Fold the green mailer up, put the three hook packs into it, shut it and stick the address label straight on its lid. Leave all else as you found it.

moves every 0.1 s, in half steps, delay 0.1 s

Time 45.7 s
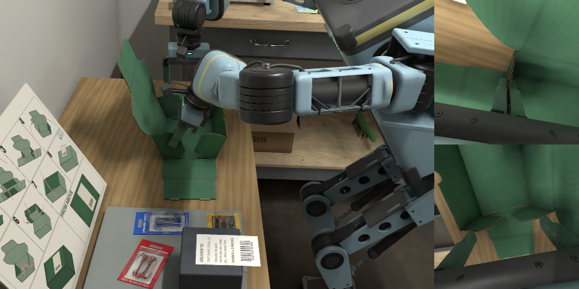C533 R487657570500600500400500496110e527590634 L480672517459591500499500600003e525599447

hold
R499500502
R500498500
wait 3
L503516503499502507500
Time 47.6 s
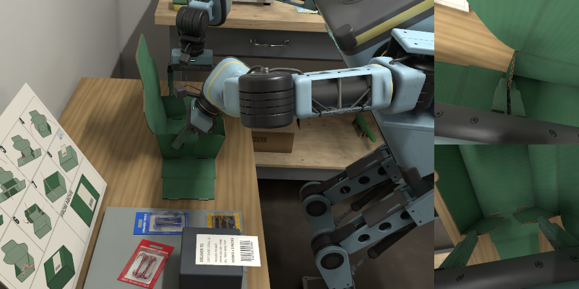C533 R489662570500600500400500498100e527592635 L482673517444583499499500600002e525601446

R493520499
R494520501 L502512501500502497522
hold
hold
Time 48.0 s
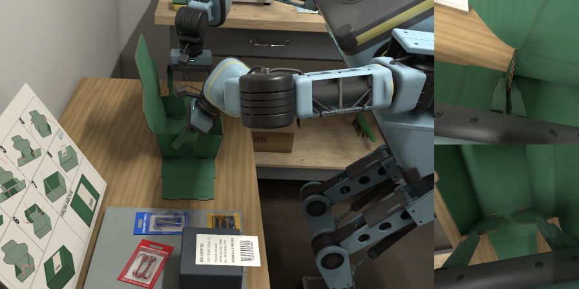C533 R488662570499600500400499498100e527593635 L482674517445584500499500600019e525601446

R503520503
R503520503501500496481 L500498500498500499506
R504524501 L506480499
R504524501500500497469 L513458500
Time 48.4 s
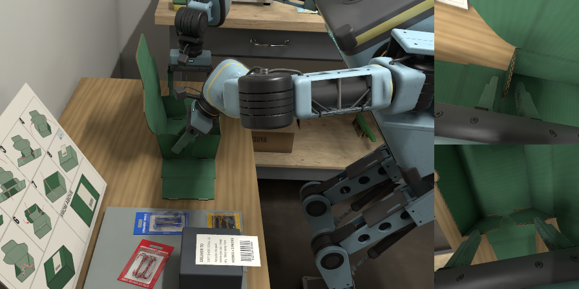C533 R488662570499600500400499498080e527593635 L483673517445584499500500600030e525600446

R504524501 L517448501
R503524500 L519450495500500497470
R503526500 L523464459500498484500
R503528500 L525480425500498472500
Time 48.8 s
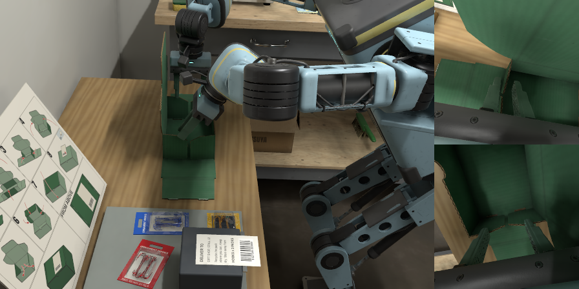C533 R488663570499600499400499498061e527594635 L487662514449586499499501600006e527594441

L523494405499498466500e544482425
Re498512499 L522504404499498463500e546488431
L514518403499498463500e541502440
L508532405499498463500e535510451
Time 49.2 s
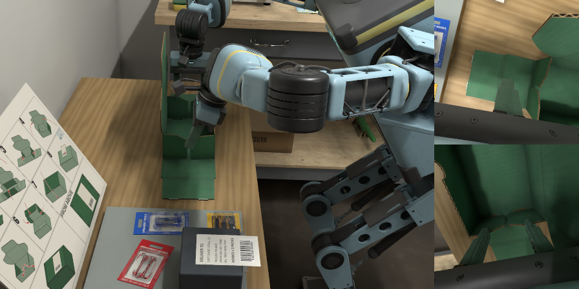C533 R488663570498600500400498498061e527594635 L492662494472596498498502600000e537592426

L503542407499498463500e529516462
Re498506496 L500546412498498465500e520526472
L499564429497498472500e510532485
L499576450498498483500e500534497
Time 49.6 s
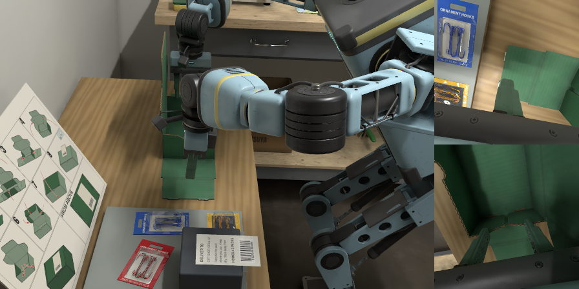C533 R488663570498600500400498498061e527593634 L493675474498600497498503600000e542597420

L499564476499500492500e495528503
L498542490e497516503
L498530499
L497522500
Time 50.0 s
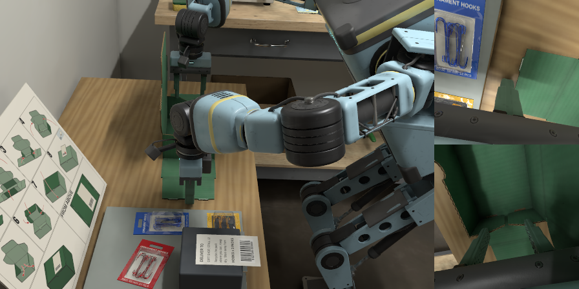C533 R488663570498600500400498498061e527592634 L493683472500600497498503600000e541601421

L497516500
L497512500
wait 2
L496510507
L494508513
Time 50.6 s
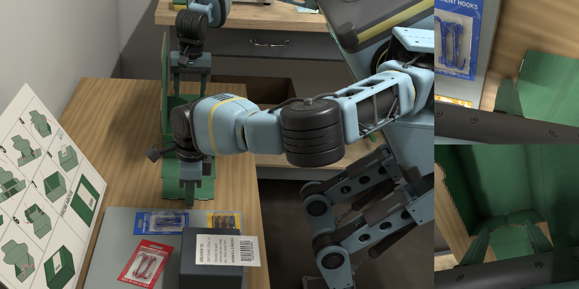C533 R488663570498600500400498498061e527592634 L493683472500600497498503600000e541602421

L495508519
L495508519
L497506516
L498502512
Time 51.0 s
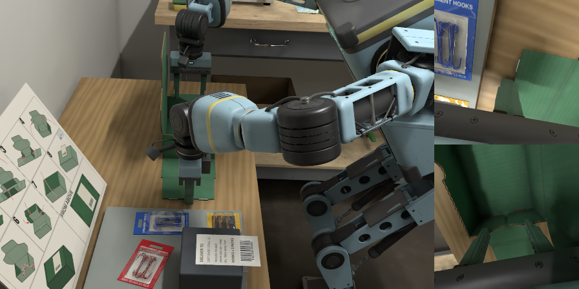C533 R488663570499600500400499498061e527592634 L493683474500600496498504600000e540602422

L498490512506502499500
L497478513510502500500
L497468516517500501500
L496464520524500502500
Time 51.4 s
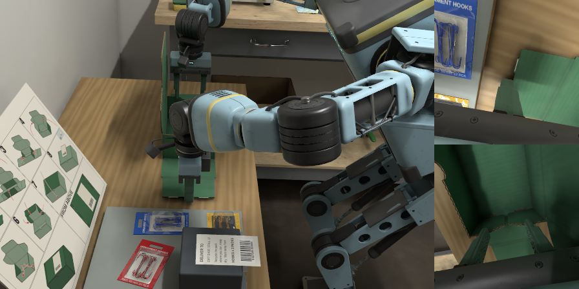C533 R488663570498600500400498498061e527592634 L493681474500600499498501600000e541601420

L497466526532500503500
L497472536536500501500
L498480547536502501500
L498488560537502502500
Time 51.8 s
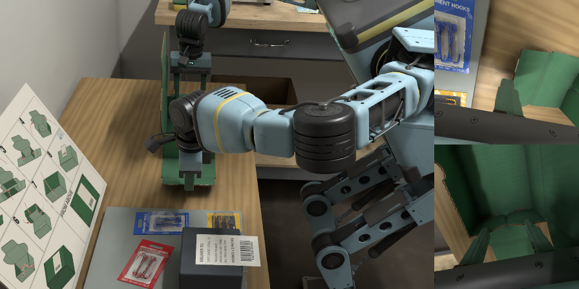C533 R488663569498600500400498498061e527592634 L492673478500598520497480598000e546602415

L498502568537502502500
L497510567533500501500e497522503
R503528503 L496492549521500499500e492502506
L496470530510500500510e492490506
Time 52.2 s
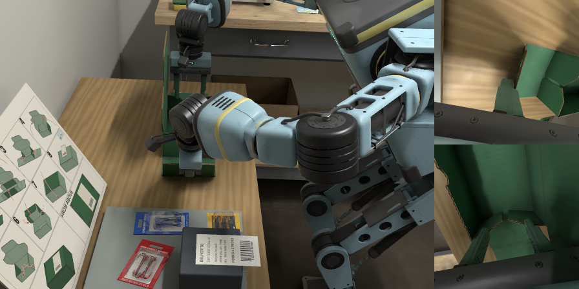C533 R488664570499600500400499498061e527592634 L492673490499591542498458591000e546605416

L496454530
L496448533502500501540
L497456532500500500540
L497470532500500500540
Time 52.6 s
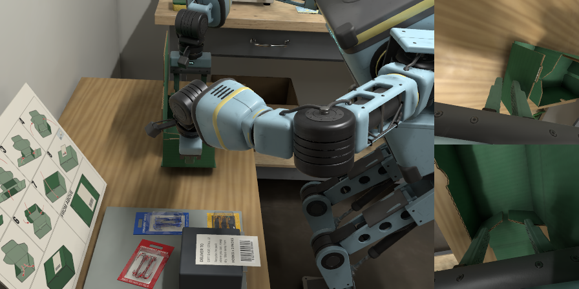C533 R488663570499600500400499498062e527592634 L492663496499590544498456590031e544601417

L498484547498500499540
L497496564496500499538
L494508586e454494553
L495516594498500499487e451496563
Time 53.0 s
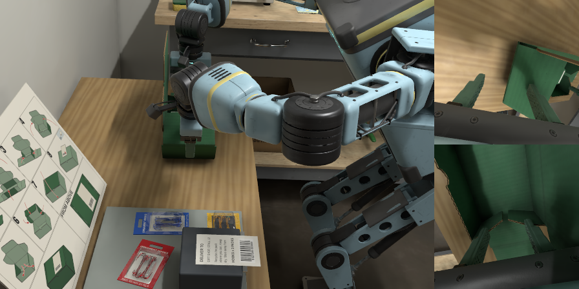C533 R488664570499600500400499498061e527593634 L492660507499591542498458591088e537600425

L496520577494502501500e457494563
L495522547489500501483
L495524519485498506500
L492526504481496513494
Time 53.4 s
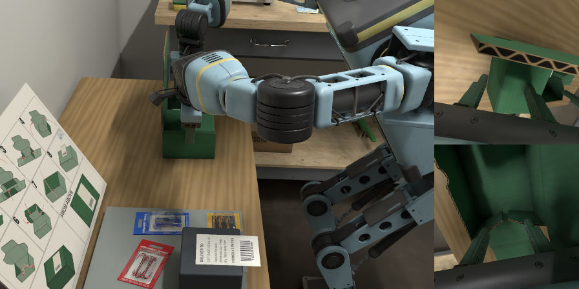C533 R488664570499600500400499498061e527592634 L491664521497593536498464593064e530598436

L490526500481492520500
L488526498483492524491
L488526496484492529500
L485524493482492532485
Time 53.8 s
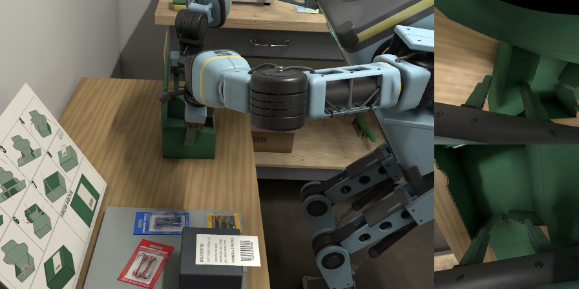C533 R488663570499600499400499498062e527592634 L490669521482595525498475597050e528596440

L485524493478494531500
L485522493476496527476
L485520490473496524500
L485518480469496522500
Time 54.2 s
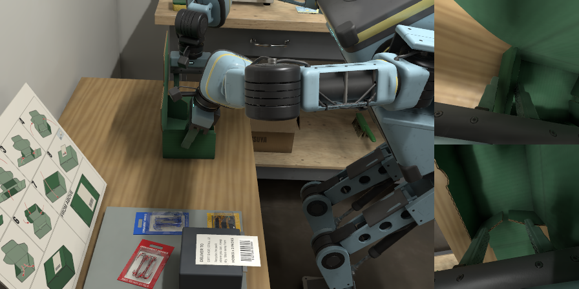C533 R488663570499600499400499498062e527592634 L488672521461592509499489599020e525594446

L484520479466498513500
L486524476465498505500
L491522480474498500500e489496535
Le495498519
